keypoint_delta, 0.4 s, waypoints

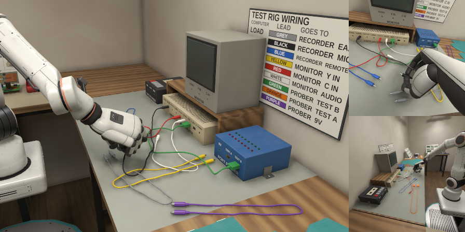R -152 481 842, -3 91 41, 100 1 5, 0, tips 24 53 154, 26 78 156, 9 64 88, -14 61 79, -31 60 72. Base. Camera 519, 0 40 92, 100 0 0

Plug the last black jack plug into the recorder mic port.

R498501495t501510495i502490495m500500500r500500500l501499500
